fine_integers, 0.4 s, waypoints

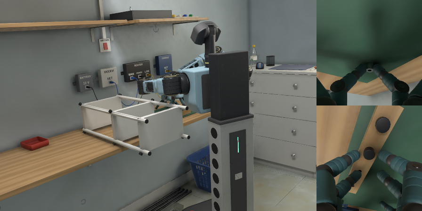R 393 37 855, 6 -6 -100, 72 69 0, 26, tips 19 -21 131, 19 21 131, -19 21 131, -19 -21 131. L 610 1 818, 31 -23 -93, 59 81 0, 112, tips 19 90 116, 19 -92 115, -19 -11 133, -19 14 133. Base. Camera -1310 933 1346, 89 -39 -23, -42 -90 -8
39262,3654,85484,12066,28161,-499,2582,1853,-2115,13126,1857,2088,13132,-1857,2065,13083,-1857,-2117,13135,60991,116,81816,8614,26294,-1718,11170,1901,9036,11596,1857,-9164,11520,-1857,-1142,13286,-1857,1353,13292,0,0,0

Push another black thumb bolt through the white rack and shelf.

39295,3653,85480,12066,28162,-500,2592,1853,-2154,13122,1857,2061,13125,-1857,2071,13078,-1857,-2124,13130,61010,107,81603,8613,26331,-1685,11170,1899,9195,11444,1857,-9184,11502,-1857,-902,12882,-1857,-64,12654,-7,3,0
